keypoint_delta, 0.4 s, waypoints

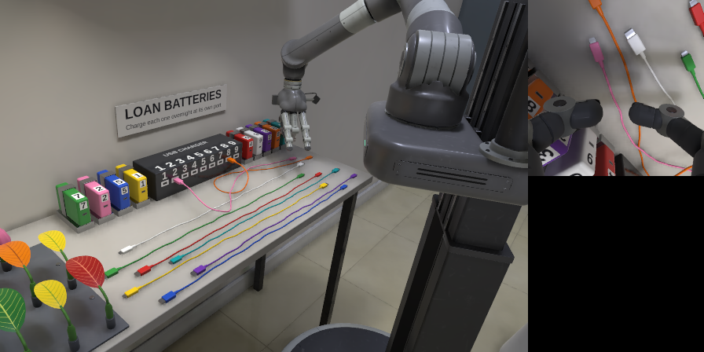R 123 517 1305, 1 100 -7, 22 -7 -97, 23, tips 0 -24 158, 30 125 157, 0 22 160, -30 125 157. Base. Camera 608, 4 46 89, 100 -8 0

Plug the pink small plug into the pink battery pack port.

R511520510496500505503500498t500500500i500500500m500499501r500500499 B500500500
